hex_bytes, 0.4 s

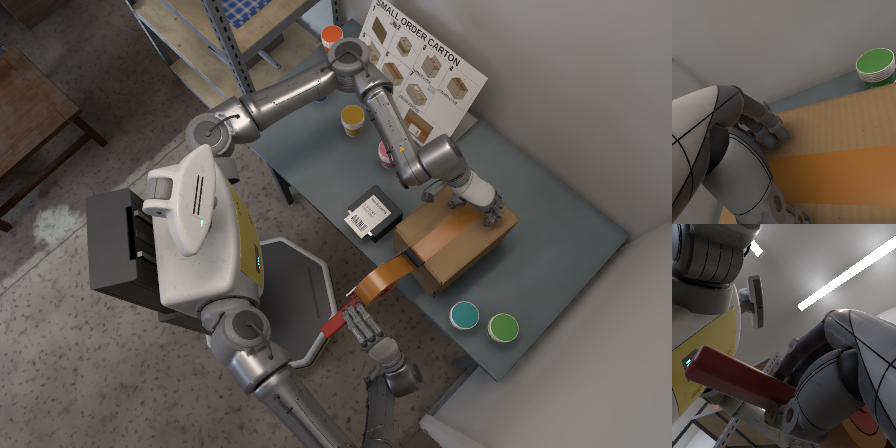R -49 1193 167, -55 -2 84, -8 -99 -8, 17, tips 15 30 134, 26 61 135, 8 65 135, -11 68 130. L 255 1155 405, 1 100 -2, -91 2 41, 77, tips 11 -5 134, 25 -98 135, 6 -98 135, -11 -98 131. Base. Camera 1374, -7 95 32, 100 7 0

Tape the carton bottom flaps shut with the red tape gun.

83262D7FD7DB7F96DDFBE800800800800800800800800800800800800800800800800800800493800800800800800800800800800800800800800800800
